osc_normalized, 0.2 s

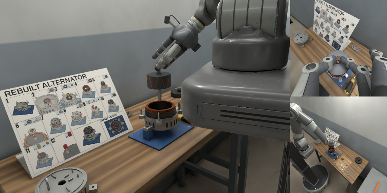R 380 -224 281, 65 27 -71, 38 -92 0, 6, tips 0 -17 175, 30 100 175, 0 12 177, -30 95 176. Base. Camera 21 530 433, 47 -82 -31, -88 -48 -7

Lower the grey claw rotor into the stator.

[0.000, 0.010, -0.032, 0.000, 0.000, 0.000, 1.00, 0.000, 0.000, 0.000, 0.000, 0.000, 0.000, 0.000, 0.000, 0.000, 0.000, 0.000, 0.000, 0.000, 0.000, 0.000]
